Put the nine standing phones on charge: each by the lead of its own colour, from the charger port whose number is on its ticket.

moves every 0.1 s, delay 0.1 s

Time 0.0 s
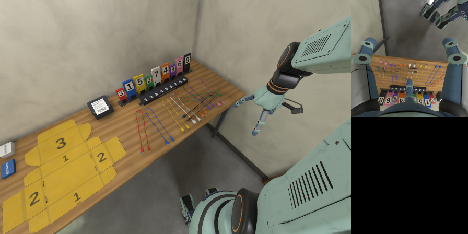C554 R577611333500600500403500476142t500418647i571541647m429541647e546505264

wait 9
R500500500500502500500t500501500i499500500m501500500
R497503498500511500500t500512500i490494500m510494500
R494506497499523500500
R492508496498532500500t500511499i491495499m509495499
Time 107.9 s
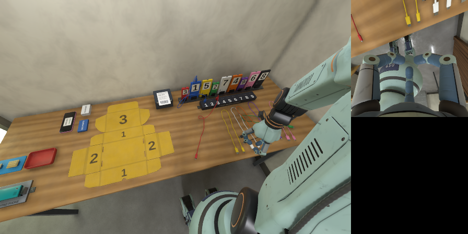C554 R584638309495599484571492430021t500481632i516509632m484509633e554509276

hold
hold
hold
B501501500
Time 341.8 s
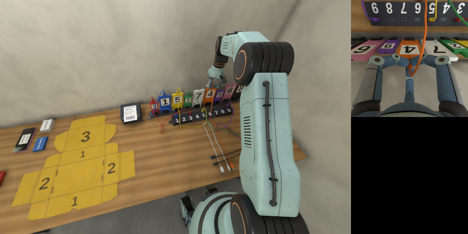C554 R553639408500600500404500528006t500490631i510505632m490506631e549548327

R500500500t500492501i506504500m494504501
R500496500m496502501
Ri503502501
Rt500499501
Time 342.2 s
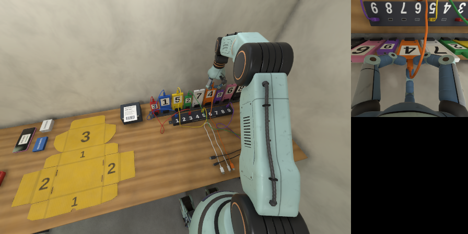C554 R553639408500600500404500528021t500482632i516509632m484510632e549548326

hold
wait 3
R499500499
hold
hold
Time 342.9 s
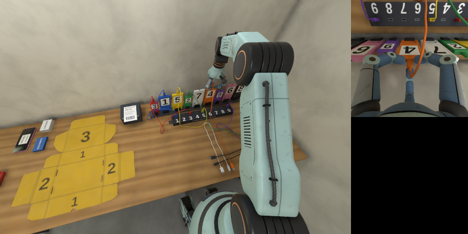C554 R553639408500600500404500528021t500482632i517510633m484510632e549548326

hold
R500487500
R500473500
R500466498
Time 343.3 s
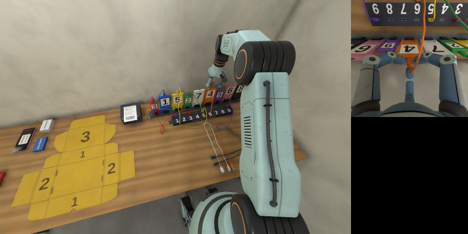C554 R553633408500600500404500528021t500482632i517510633m484510632e549546325

R500466493
R502467479
R504471466499501500500
R510479456499506499500
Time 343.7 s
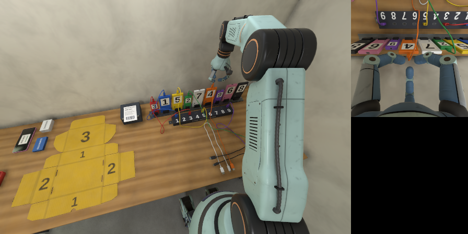C554 R553619399500600500404500529021t500482632i517510633m484510632e549534316

R518491452499514499500t500497500i502501500m497501501
R528506456499524498500
R535517463499532496500
R539523466499536496500
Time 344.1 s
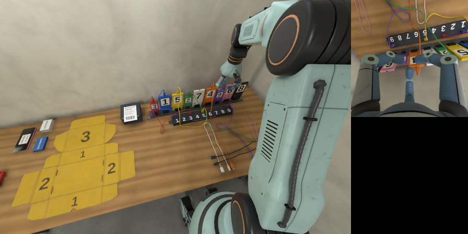C554 R567622378504600499423504564026t500479633i518511633m482510633e551523303

R540525468499537496500
R540524468500537495500
R540525467500537495500
R540525467501538495500
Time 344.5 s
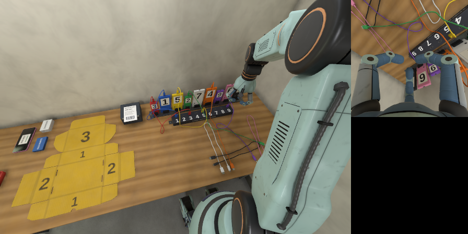C554 R582631366508600496463506593026t500479633i518511633m482511633e556521300

R540525468502538495500
R539524468502537495500
R539524468502537495500
R540525468503538495500
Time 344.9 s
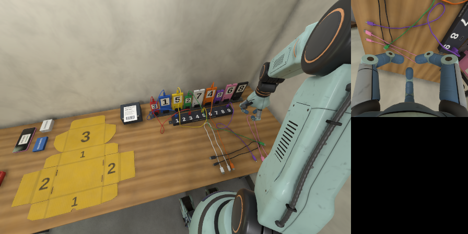C554 R599642352512599494519504598026t500479633i518511633m482511633e563522299

R540525467504538495500
R539525467504537495500
R538526469504537495500
R530532476504529496500
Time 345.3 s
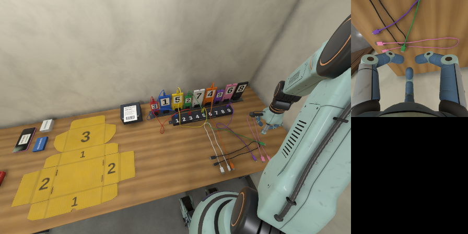C554 R616653338514599493568495573026t500479633i518511633m482511633e573525300

R521538483503520496500
R510537491501510498500
R502531498
R500518500
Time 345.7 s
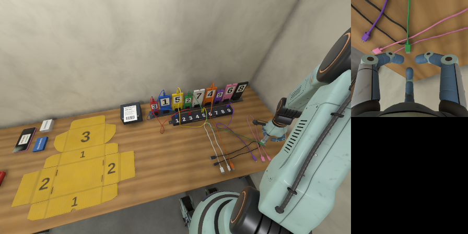C554 R622669333515599492581492558026t500479633i518511633m482511633e581533306

hold
hold
hold
R497508499
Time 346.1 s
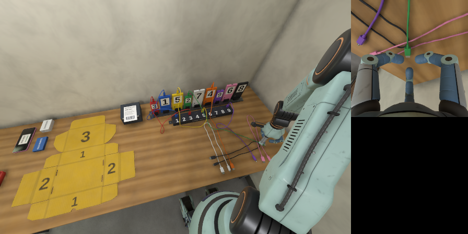C554 R622670333516598493581492559026t500479633i518511633m482511633e581534307

R496517498
R496518498500501499500
R497514498
R499512499
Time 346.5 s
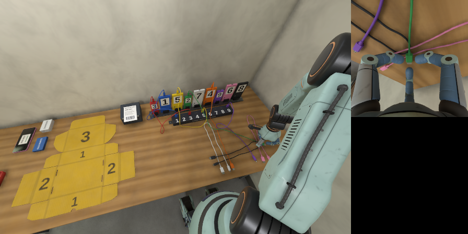C554 R621677332516598492581491558026t500479633i518511633m482511633e583538310

R500510499t500505500i495497500m504497500
R501505499t500503499i497498498m503498498
R502502499t500504500i496498500m504498500
Rt500501499i498499498m502499498
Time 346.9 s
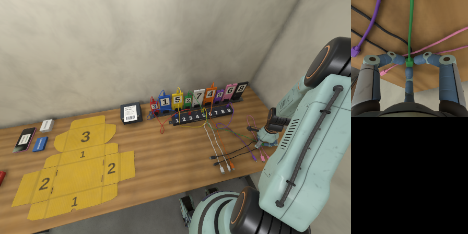C554 R621679332516598492581491558019t500482632i515509632m485509632e584540311

Rt500502499i497498498m503498498
Rt500503499i496498498m504498498
Rt500502500i497498499m503499499
hold
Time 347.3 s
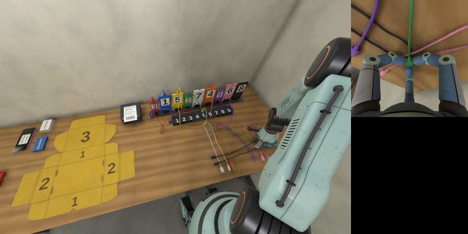C554 R621679332516598492581491558017t500483632i514508632m486508632e584540311

Rt500502499m503498498
Rt500503499i496498498m504498498
R501499500
R501492500
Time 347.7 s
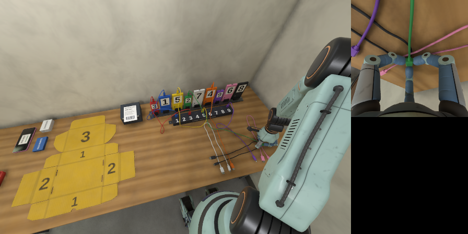C554 R621679332516598492581491558016t500483632i514508632m486508632e584540311

R500483500t500503499i496497498
R499475500
R499468500500499500500
R498457502500497501500m505498497
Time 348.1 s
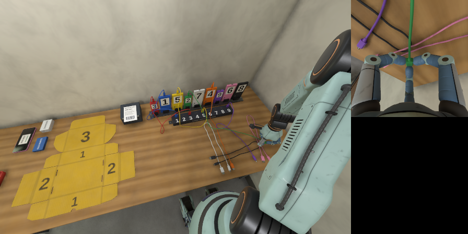C554 R621667332517598493580491559016t500484632i514508632m486508632e580533306

R494448506501494502500
R484452514503484503500m505497497
R474463521505474504500
R469475525507469504500
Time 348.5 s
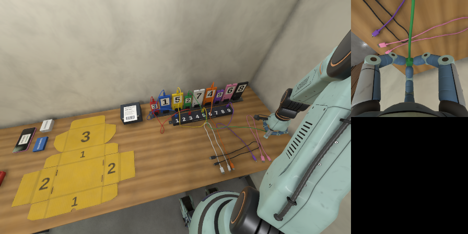C554 R613648339513599503561490579016t500484632i514508632m486508632e570521296

R467481527508466504500
R466484528508465502500
R465485529509465501500
R466485528510465499500
